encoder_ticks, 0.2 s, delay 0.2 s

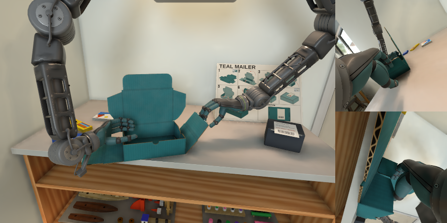R joints 39 26 -121 45 -32 97 -60, 153 -190 62, -44 89 -13, -90 -42 12, 48, tips 4 18 123, 16 78 125, 4 84 125, -12 85 122. L joints -24 51 -70 95 19 38 -21, 23 81 79, 23 -57 -79, -30 73 -62, 45, tips 15 -17 125, 21 -77 126, 4 -76 125, -13 -77 122. Torso joints 591. Base. Camera 738 14 387, -92 -12 -36, -14 99 2
2486,2349,676,2559,1683,3150,1363,48,4,18,123,16,78,125,4,84,125,-12,85,122,1773,2630,1249,3126,2264,2479,1811,45,15,-17,125,21,-77,126,4,-76,125,-13,-77,122,591,0,0,2048

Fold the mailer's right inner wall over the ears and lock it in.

2463,2323,679,2504,1685,3176,1332,58,15,10,124,21,83,125,4,83,125,-12,85,122,1753,2622,1278,3214,2286,2366,1774,45,15,-17,125,21,-77,126,4,-77,126,-13,-77,122,589,0,0,2048
